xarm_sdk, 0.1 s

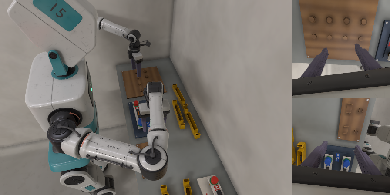R 395 -118 156, -1 1 -100, -100 3 1, 80. L 411 374 108, 0 0 -100, 17 -99 0, 80. Base. Camera 232 -682 991, 15 67 -73, 97 -24 -2
right.set_servo_cartesian([395.5, -117.9, 155.7, 179.7, 0.4, -91.7])
right.set_gripper_position(535)
left.set_servo_cartesian([411.4, 374.0, 108.4, -179.9, -0.2, 9.5])
left.set_gripper_position(530)
base.move(0.0, 0.0, 0.0)

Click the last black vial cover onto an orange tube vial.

right.set_servo_cartesian([397.0, -123.9, 156.6, 179.6, -0.1, -91.7])
left.set_servo_cartesian([411.3, 374.2, 108.5, -179.8, -0.2, 9.5])
